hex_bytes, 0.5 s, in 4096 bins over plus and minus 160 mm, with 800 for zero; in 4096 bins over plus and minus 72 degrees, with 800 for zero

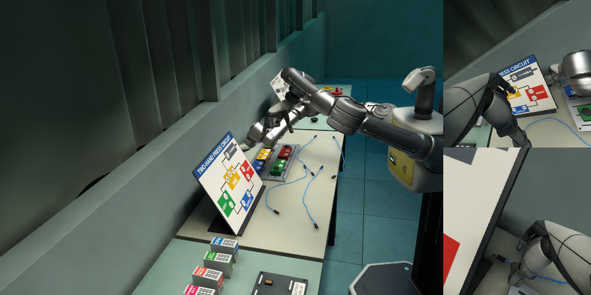R -3 853 1666, -10 95 -29, -97 -2 24, 16, tips 16 27 122, 18 72 124, 7 47 80, -11 43 72. L 189 590 1503, 0 100 0, 100 0 2, 73, tips 9 10 133, 17 -111 135, 7 -47 80, -11 -44 71. Base. Camera 899, -3 40 92, 100 8 0

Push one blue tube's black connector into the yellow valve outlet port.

84B80688F7FB801814E0F8038148007FC7F980080380D7F78008008008008008008008008004C8800800800800800800800800800800800800800800800
